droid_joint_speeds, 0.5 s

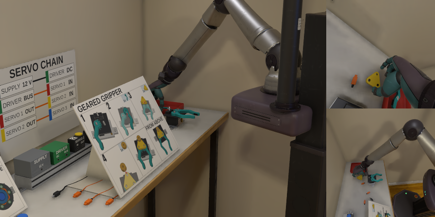R joints 11 61 14 80 36 9 -65, 687 41 51, 0 -1 -100, 92 39 -1, 42, tips 15 8 124, 15 85 125, 7 44 74, -10 40 66, -21 39 59. Torso joints 736. Base. Camera -795 1275 650, 72 -63 -30, -66 -75 -1

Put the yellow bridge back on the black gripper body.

[0.04, 0.11, 0.06, -0.04, -0.02, -0.07, -0.04, 0.57, 0.000, 0.000, 0.000, 0.000, 0.000, 0.000, 0.000, 0.000, 0.000, 0.000, 0.000, 0.000, 0.000, 0.000, 0.000, 0.000, 0.000, 0.000, 0.000]
